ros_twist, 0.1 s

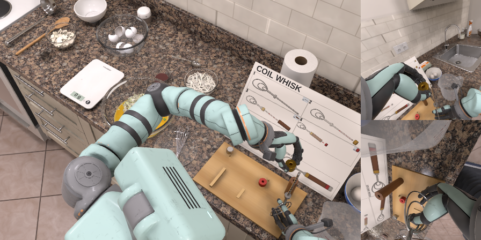R 396 -123 91, 56 82 -9, -5 -8 -100, 42, tips 14 13 105, 19 72 106, 4 64 107. L 381 -110 362, -12 -47 -87, -96 26 -1, 20, tips 13 -23 104, 17 -55 105, 4 -56 105. Base. Camera -136 -192 1197, 45 37 -81, 61 -79 -2

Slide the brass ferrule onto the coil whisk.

right_twist: {linear: {x: 0.000, y: 0.000, z: 0.000}, angular: {x: 0.00, y: 0.00, z: 0.00}}
right_gripper: {position: 0.027}
right_thumb: {thumb_x: 0.000, thumb_y: 0.000, thumb_z: 0.000}
right_index: {index_x: 0.000, index_y: 0.000, index_z: 0.000}
right_middle: {middle_x: 0.000, middle_y: 0.000, middle_z: 0.000}
left_twist: {linear: {x: 0.020, y: -0.066, z: -0.003}, angular: {x: 0.08, y: -0.07, z: 0.00}}
left_gripper: {position: 0.004}
left_thumb: {thumb_x: 0.000, thumb_y: 0.000, thumb_z: 0.000}
left_index: {index_x: 0.000, index_y: 0.000, index_z: 0.000}
left_middle: {middle_x: 0.000, middle_y: 0.000, middle_z: 0.000}
cmd_vel: {linear: {x: 0.000, y: 0.000}, angular: {z: 0.00}}
